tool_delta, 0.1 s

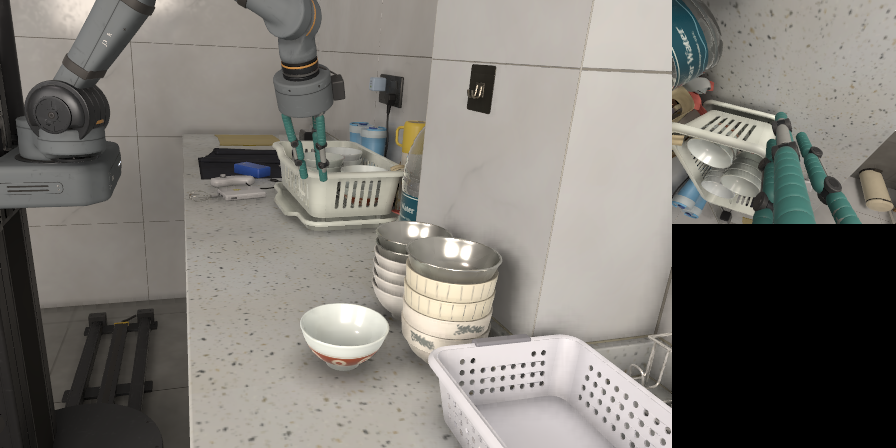R -30 225 1020, 14 93 35, -33 38 -86, 32. Camera 394, 1 31 95, 100 -5 0

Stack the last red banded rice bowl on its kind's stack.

R518551489500505512500
